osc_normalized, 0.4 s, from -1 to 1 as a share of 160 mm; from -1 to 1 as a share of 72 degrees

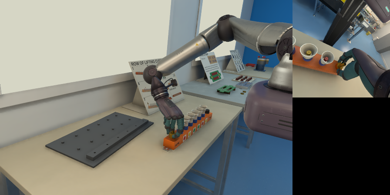R 399 -14 56, 0 0 -100, -96 26 0, 18, tips 14 32 124, 24 65 125, 6 64 125, -10 41 61, -21 40 55. Base. Camera 96 671 418, 51 -81 -29, -84 -55 6

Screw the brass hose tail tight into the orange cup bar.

[-0.005, -0.004, 0.000, 0.003, -0.005, -0.419, 0.93, 0.000, 0.000, 0.000, -0.001, -0.010, -0.006, 0.000, 0.000, 0.000, -0.006, 0.000, -0.025, -0.004, 0.000, -0.017, 0.000, 0.000, 0.000]
